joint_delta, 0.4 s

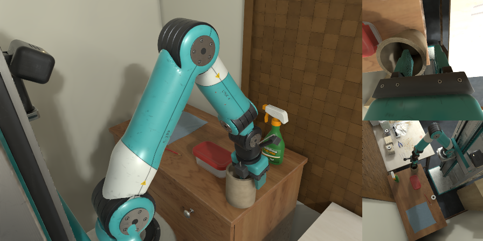R joints 7 26 129 -2 10 -6, 627 -142 111, 26 0 -97, -1 -100 0, 48. Torso joints 760. Camera 71 -523 698, 54 68 -50, 76 -65 -7

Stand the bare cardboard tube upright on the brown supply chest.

R500516502500481500500
